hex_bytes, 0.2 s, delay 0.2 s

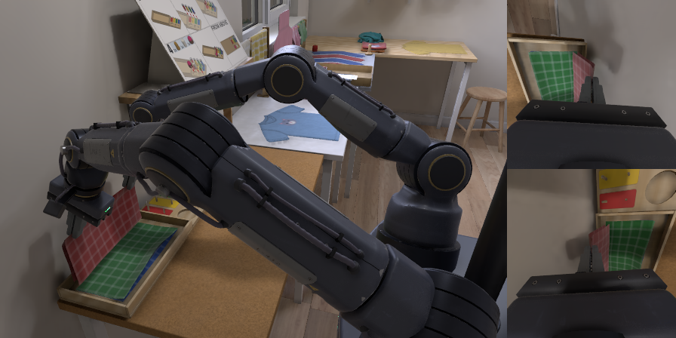R -317 489 790, -40 91 12, 87 42 -26, 2. L -374 487 604, -41 90 12, -87 -43 26, 2. Base. Camera 1405, -1 50 87, 100 1 0

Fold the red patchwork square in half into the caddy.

80484986D800800800F6A8037BE86D800800800F94800800800
